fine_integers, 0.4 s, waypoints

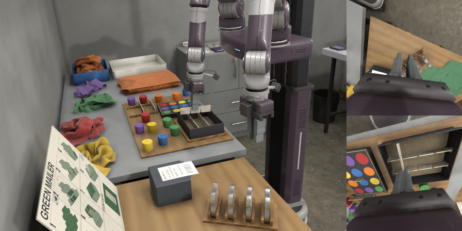R 357 85 90, 8 -1 -100, 0 100 -1, 1. L 315 543 159, 0 1 -100, -20 98 1, 16. Base. Camera 746 1337 634, -21 -89 -40, -96 26 -8
35693,8514,8979,33,30653,-131,141,31473,54288,15936,3114,-31229,-116,1640,0,0,0

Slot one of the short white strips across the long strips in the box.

35729,8499,7969,33,31301,-56,0,31482,54257,15952,3114,-31229,-118,1640,0,-4,2
